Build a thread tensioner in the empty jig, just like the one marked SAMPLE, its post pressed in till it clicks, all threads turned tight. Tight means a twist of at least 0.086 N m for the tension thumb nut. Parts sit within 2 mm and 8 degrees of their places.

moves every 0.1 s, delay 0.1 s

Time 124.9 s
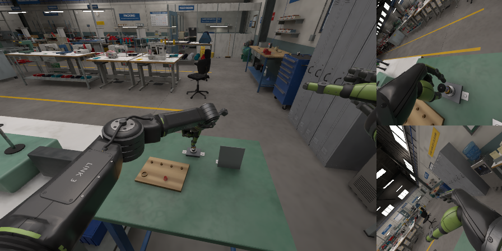C533 R571523326467498594594489533096t515488623i521606624m504606625r487607622l472604602e625563251 L506614392499600499554500416008t501469625i529437626m507455569r490459562l479460556e459558322

Lt510502500i491499500
Lt505497499i496504499
Lt501494499i499507499
Lt500493499i500507499
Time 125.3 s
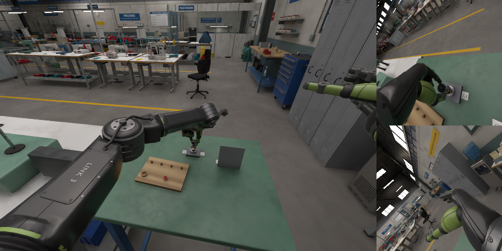C533 R571523326467498594594489533096t515488623i521606624m504606625r487607622l472604602e625563251 L506614392499600499554500416014t515474625i516434626m507455569r490459562l479460556e459558322

Lt499494499
Lt498495499i502505499
Lt497494499i504505499
Lt495494499i505505499
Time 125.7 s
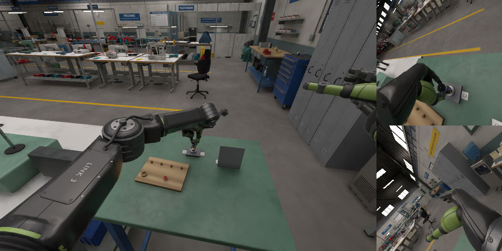C533 R571523326467498594594489533096t515488623i521606624m504606625r487607622l472604602e625563251 L506614392499600499554500416011t514472624i516437626m507455569r490459562l479460556e459558322

Lt495493499i506506499
Lt494492499i505507499
Lt495491499i504508499
Lt497491499i503507499
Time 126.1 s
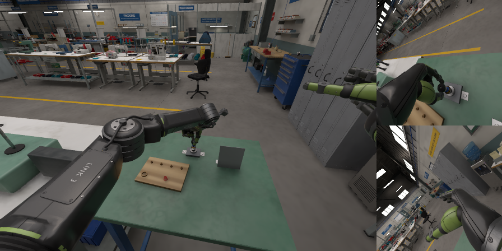C533 R571523326467498594594489533096t515488623i521606624m504606625r487607622l472604602e625563251 L506614392499600500554500416008t506470625i524439626m507455569r490459562l479460556e459558322

Li501506499
Lt497498500i503500500
Lt495501500i504498500
Lt497502500i503497500
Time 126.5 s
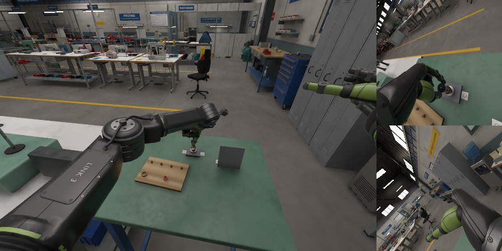C533 R571523326467498594594489533096t515488623i521606624m504606625r487607622l472604602e625563251 L506614392499600500554500416004t501467625i528442626m507455569r490459562l479460556e459558322

Lt503505500i497494500
Lt510507500i490493500
Lt514507500i487494500
Lt512503500i490498500
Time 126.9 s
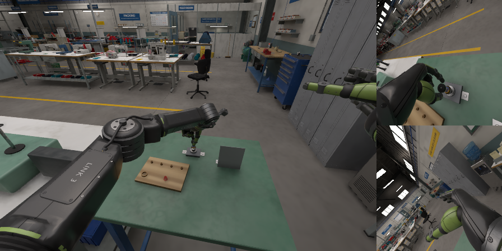C533 R571523326467498594594489533096t515488623i521606624m504606625r487607622l472604602e625563251 L506614392499600499554500416013t506472625i523435626m507455569r490459562l479460556e459558322

Lt507499499i495502499
Lt503495499i498505499
Lt501493499i500507499
Lt499494500
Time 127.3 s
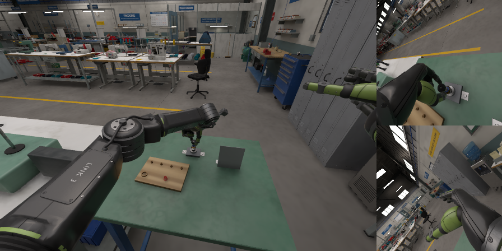C533 R571523326467498594594489533096t515488623i521606624m504606625r487607622l472604602e625563251 L506614392499600499554500416012t515473624i516436625m507455569r490459562l479460556e459558322

hold
Lt497494499i502505499
Lt496494499i504505499
Lt495493499i506506499
Lt494492499i506507499
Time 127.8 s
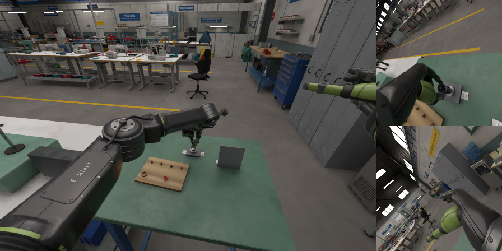C533 R571523326467498594594489533096t515488623i521606624m504606625r487607622l472604602e625563251 L506614392499600499554500416011t512471625i519437626m507455569r490459562l479460556e459558322

Lt495491499i505507499
Lt496491499i503507499
Lt498491499i502507499
Lt497497500i502502500
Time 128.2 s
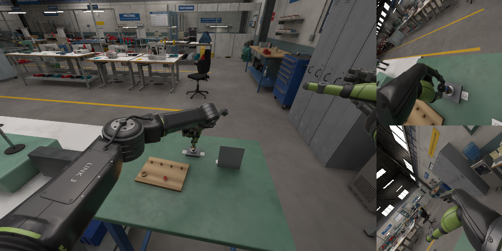C533 R571523326467498594594489533096t515488623i521606624m504606625r487607622l472604602e625563251 L506614392499600499554500416005t504468625i526441626m507455569r490459562l479460556e459558322

Lt496500500i504499500
Li503497500
Lt501504499i500495499
Lt507507500i493493500
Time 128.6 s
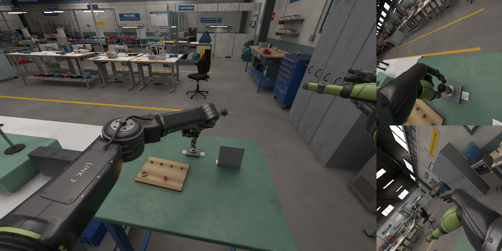C533 R571523326467498594594489533096t515488623i521606624m504606625r487607622l472604602e625563251 L506614392499600499554500416005t500467625i530440626m507455569r490459562l479460556e459558322

Lt513508500i488493500
Lt513506500i488495500
Lt508500499i492500499
Lt504496499i497505499
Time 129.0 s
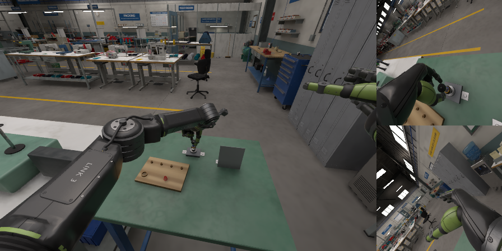C533 R571523326467498594594489533096t515488623i521606624m504606625r487607622l472604602e625563251 L506614392499600499554500416016t513475625i517432626m507455569r490459562l479460556e459558322

Lt501493499i499507499
Lt500494500i500507500
Lt499494500i501505500
Lt498495499i502505499
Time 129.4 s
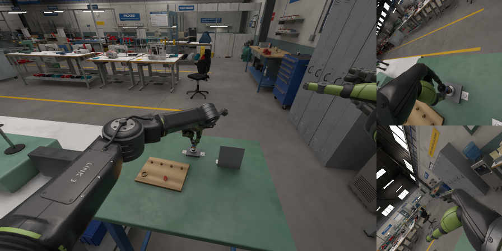C533 R571523326467498594594489533096t515488623i521606624m504606625r487607622l472604602e625563251 L506614392499600500554500416011t515472625i515437626m507455569r490459562l479460556e459558322

Lt497494499i504505499
Lt495494499i505505499
Lt494493499i505506499
Lt495491499i505507499
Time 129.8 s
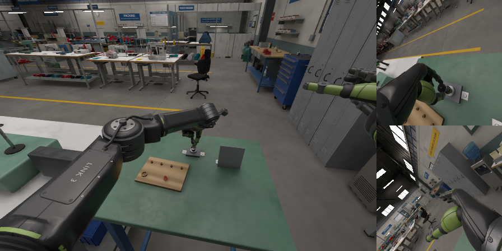C533 R571523326467498594594489533096t515488623i521606624m504606625r487607622l472604602e625563251 L506614392499600499554500416010t510471625i520438626m507455569r490459562l479460556e459558322

Lt496491499i504507499
Lt497491499i503507499
Lt497495500i503503500
Lt496498500i503500500
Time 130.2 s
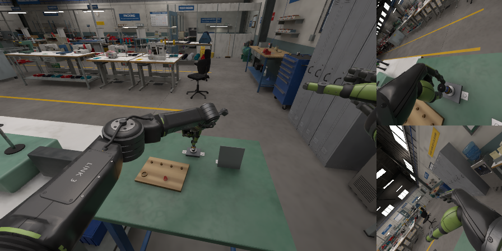C533 R571523326467498594594489533096t515488623i521606624m504606625r487607622l472604602e625563251 L506614392499600500554500416004t503467625i527441626m507455569r490459562l479460556e459558322

Lt496501499i504498499
Lt498503499i501496499
Lt505506500i496494500
Lt511508500i489493500
